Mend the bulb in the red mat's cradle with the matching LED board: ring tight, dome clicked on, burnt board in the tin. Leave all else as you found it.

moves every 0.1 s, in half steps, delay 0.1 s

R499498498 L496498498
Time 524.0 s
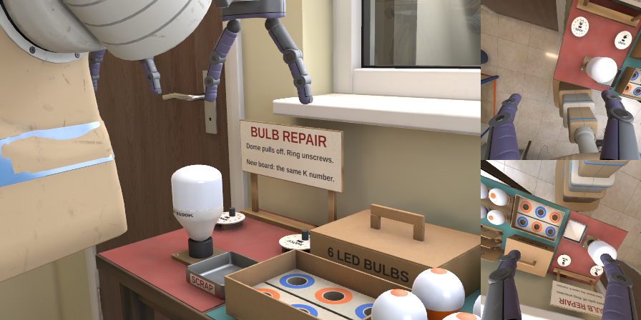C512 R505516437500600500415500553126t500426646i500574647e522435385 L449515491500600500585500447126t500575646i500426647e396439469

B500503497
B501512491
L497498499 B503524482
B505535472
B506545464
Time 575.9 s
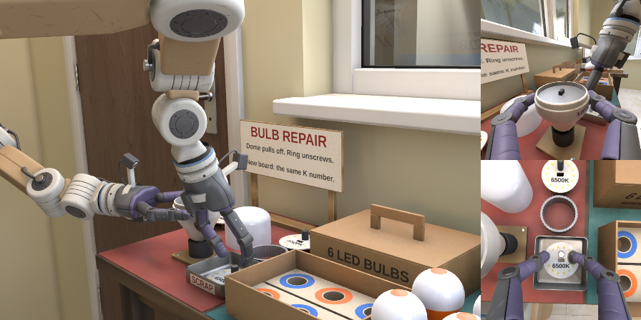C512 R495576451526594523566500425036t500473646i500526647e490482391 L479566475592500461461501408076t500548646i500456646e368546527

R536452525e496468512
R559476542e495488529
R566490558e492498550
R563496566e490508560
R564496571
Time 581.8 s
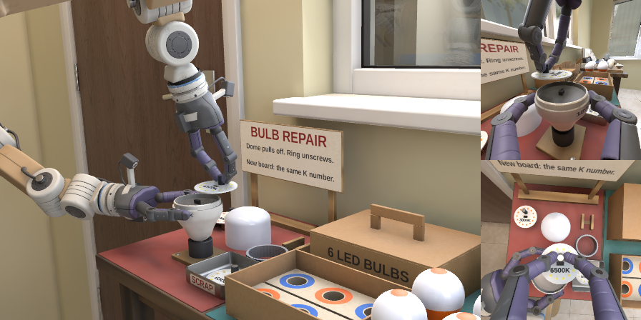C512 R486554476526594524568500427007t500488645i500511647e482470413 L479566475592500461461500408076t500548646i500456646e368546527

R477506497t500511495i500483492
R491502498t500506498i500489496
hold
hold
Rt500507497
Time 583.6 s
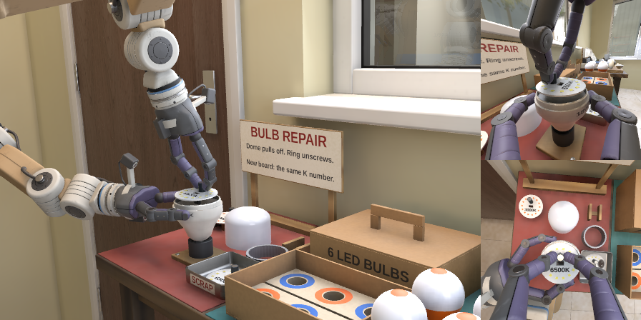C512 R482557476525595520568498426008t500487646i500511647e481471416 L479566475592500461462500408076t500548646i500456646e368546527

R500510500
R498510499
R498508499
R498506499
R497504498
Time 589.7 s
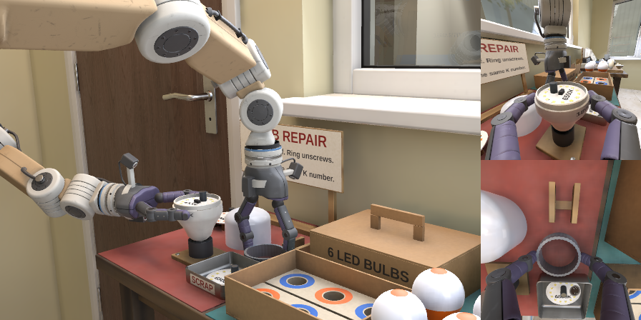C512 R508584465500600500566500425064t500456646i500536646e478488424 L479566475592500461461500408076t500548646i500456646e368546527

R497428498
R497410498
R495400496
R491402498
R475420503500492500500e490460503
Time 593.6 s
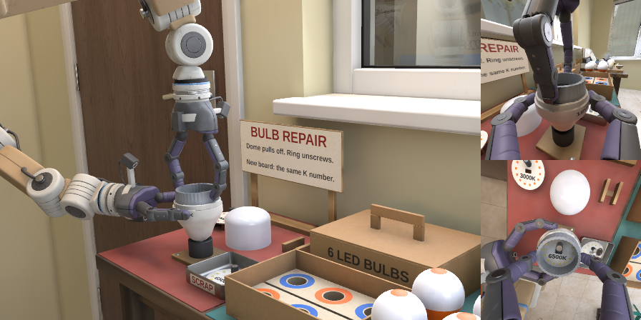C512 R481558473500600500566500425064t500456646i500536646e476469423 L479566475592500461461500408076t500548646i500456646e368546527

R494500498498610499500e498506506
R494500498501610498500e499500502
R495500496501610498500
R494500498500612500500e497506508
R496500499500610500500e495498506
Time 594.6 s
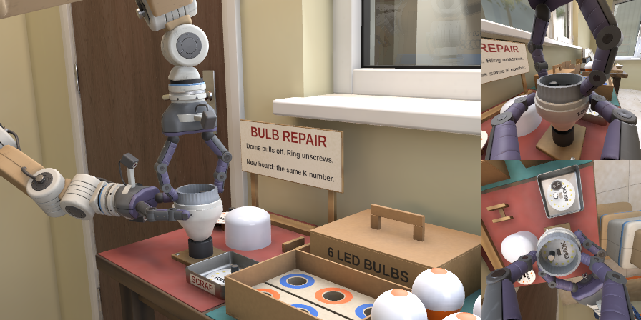C512 R479559474501600499403500474064t500456646i500536646e476469424 L479566475592500461461500408076t500548646i500456646e368546527

R498500503500612500500e497508508
R499500502500612500500e495500506
R499500502500610500500
R499500502500612500500e498506506
R500500500502612501500e498500503
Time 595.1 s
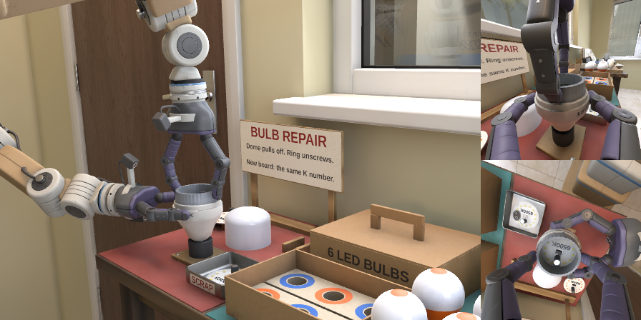C512 R479559475501600499428501570064t500456646i500536646e475470425 L479566475592500461461500408076t500548646i500456646e368546527

R500500500503612500500e499500502
R501500498501612498500e498506506
R501500498501608498500e500508503
R501500498503594500500e500508503
R501500498502574501500e498500503
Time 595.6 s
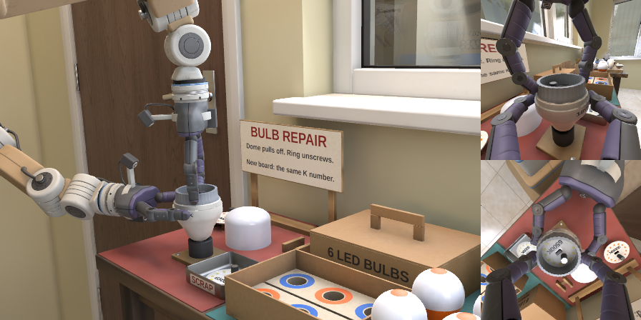C512 R480559475501600499521501598064t500456646i500536646e475470425 L479566475592500461461501408076t500548646i500456646e368546527

R498500499502544501500
hold
R498500499
hold
Rt500514499i500481497
R498500499500496500500t500505500i500493500
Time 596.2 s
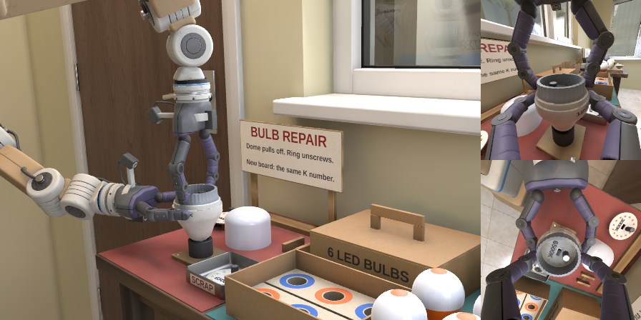C512 R480559475500600499546501589064t500456646i500536646e475469425 L479566475592500461461500408076t500548646i500456646e368546527

R498500499500490500500t500499500i500501500
R498500499501490498500t500497500i500503500
R497500498501488498500t500495500i500505500
R497498498500466500500t500493500i500512500
R498496499500438500500t500495500i500510500
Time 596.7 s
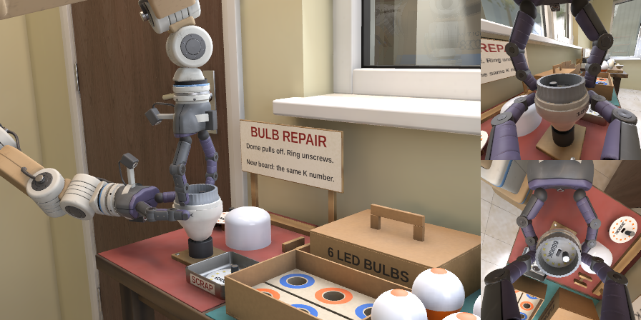C512 R480559475500600499536501593072t500452646i500540647e475469425 L479566475592500461461500408076t500548646i500456646e368546527

R497496498500414500500t500501500i500507500
R497498498499398502500i500502500
R498496499499394502500
R497496498500394500500e489480504
R497496498502394501500
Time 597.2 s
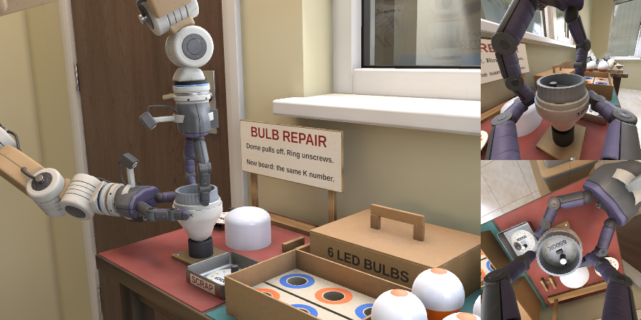C512 R480559475500600499453501588081t500451646i500548647e473464426 L479566475592500461461500408076t500548646i500456646e368546527

R497498498499392502500
R498498496499392502500e496500505
R497498498500392500500e503506500
R498498499500390500500e502506501
R498498496500392500500e500504503
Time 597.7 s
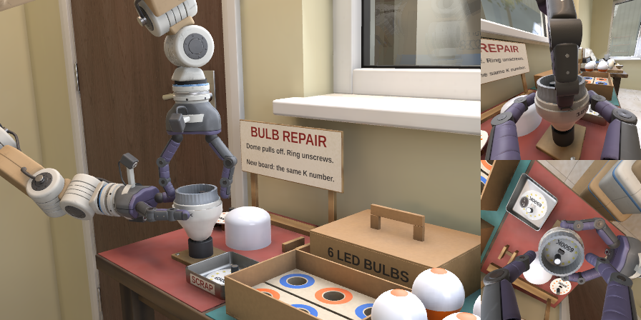C512 R480559474500600499400500507080t500451646i500548647e472463426 L479566475592500461461500408076t500548646i500456646e368546527

R497498498499392502500e499502502
R497496498499394502500e498502503
R497496498500392500500e499502502
R497498498500392500500e502506501
R500498497500394500500
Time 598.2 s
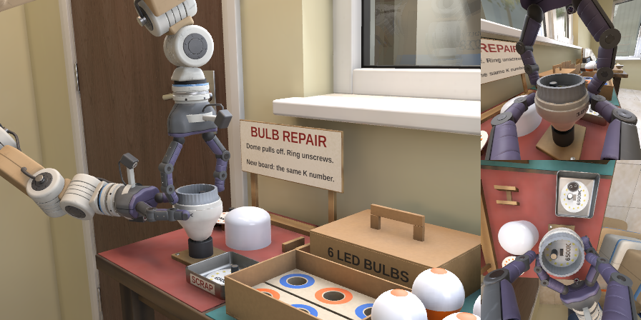C512 R480559474500600499441499419080t500451646i500548647e472463425 L479566475592500461461500408076t500548646i500456646e368546527

R500496497500392500500e498500503
R497496498500392500500e502506501
R497498498499392502500
R497498498499394502500e498500503
R498496499500396500500e503506500
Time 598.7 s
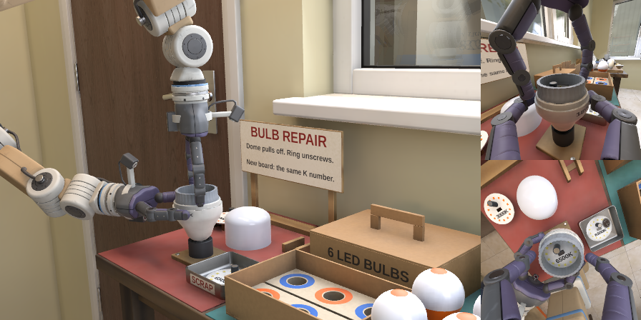C512 R480559474500600499538499408080t500451646i500548647e472462426 L479566475592500461461500408076t500548646i500456646e368546527

R498498499500410500500
R497498498500426500500e502506501
R497496498500456500500
hold
hold
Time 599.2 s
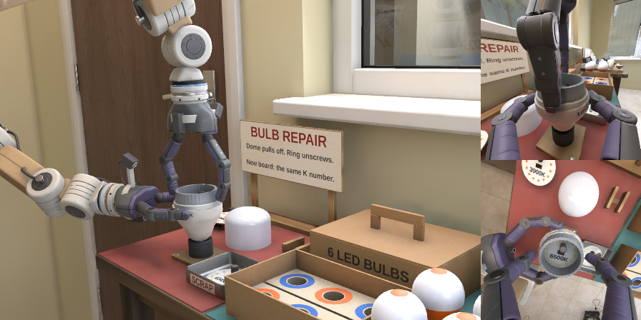C512 R480559474501600499586499449080t500451646i500548647e472462425 L479566475592500461461500408076t500548646i500456646e368546527

R498498499
Rt500505500i500494500
R498498499500506500500t500511500i500488500
R498498499500510500500t500511500i500488500
R497498498500510500500t500509500i500495500
Rt500503500i500494500
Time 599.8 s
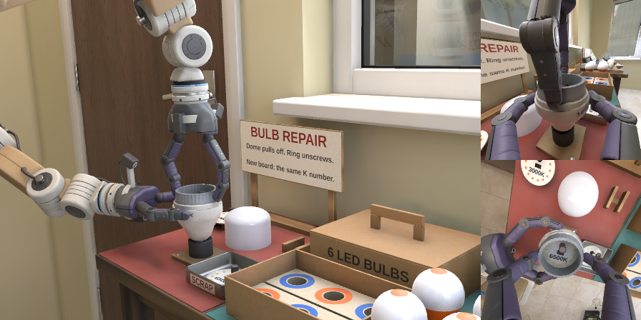C512 R480559474501600499584499445066t500458646i500541647e472463425 L479566475592500461461500408076t500548646i500456646e368546527

Rt500513498i500479496
R498498499500508500500t500522495i500465491
R498498499500534500500t500525494i500462489
R498496499500562500500t500527494i500461489
R498496499501584498500
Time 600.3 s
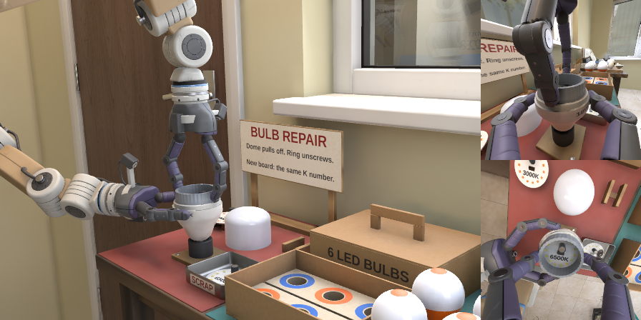C512 R480559474500600499572499430063t500460646i500540646e473464425 L479566475592500461461500408076t500548646i500456646e368546527

R498498499501598498500
R497498498501606498500
R497498498501608498500
R498498499500608500500e503516502
R498498499500606500500
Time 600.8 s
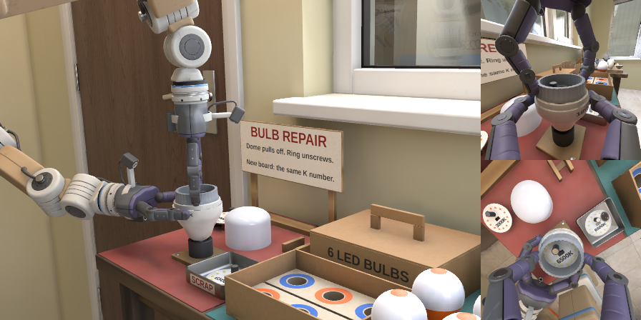C512 R480559474500600499485499401063t500460646i500540646e476470424 L479566475592500461461500408076t500548646i500456646e368546527

R497496498501606498500e499500502
R497496498501608498500
R498496499500608500500e497504508
R498498499500608500500e494498508
R497498498500608500500
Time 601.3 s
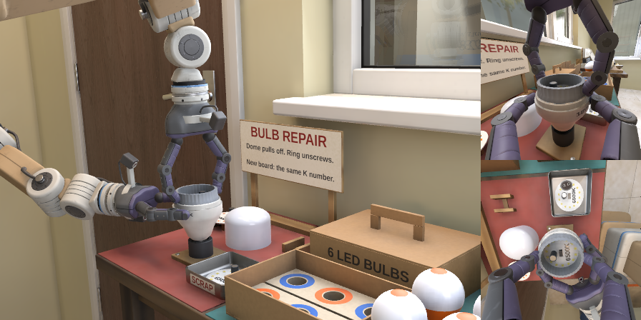C512 R480559474500600499408500460063t500460646i500540646e476470424 L479566475592500461461500408076t500548646i500456646e368546527

R497496498500606500500e498500503
R498498499500608500500
R497498498500608500500e498500503
R497498498500610500500e496498505
R497496498500606500500
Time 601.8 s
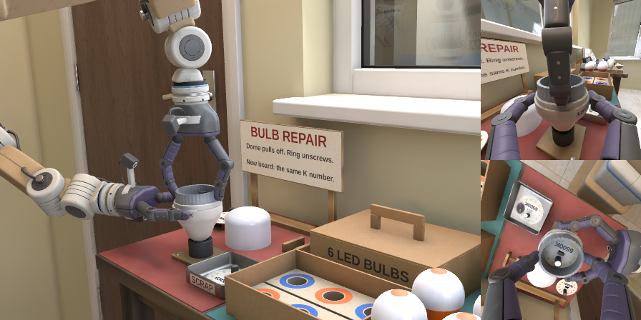C512 R480559474500600499417501556063t500460646i500540646e476470424 L479566475592500461461500408076t500548646i500456646e368546527

R498496499501606498500e499500502
R498498499501608498500
R498496499501610498500e499500502
R498498499500606500500e496498505
R498498499500592500500
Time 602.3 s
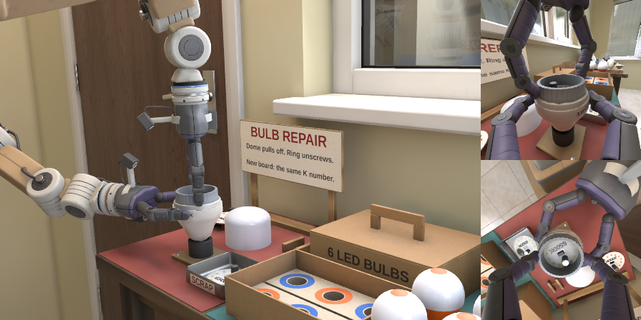C512 R480559474500600499503501600063t500460646i500540646e476470424 L479566475592500461461500408076t500548646i500456646e368546527

R497496498501576498500e500508503
R497498498501542498500
R498496499500514500500
R498496499
hold
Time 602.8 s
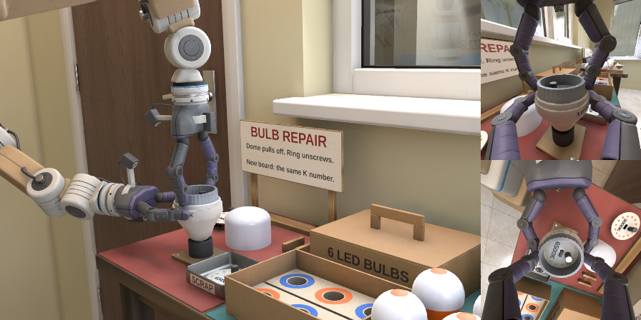C512 R480559474500600499547501589063t500460646i500540646e476471424 L479566475592500461461500408076t500548646i500456646e368546527

Rt500520496i500470493
R498496499500494500500t500507499i500489499
R498498499500490500500t500499500i500501500
R497498498500490500500t500497500i500503500
R497496498500488500500t500496500i500505500
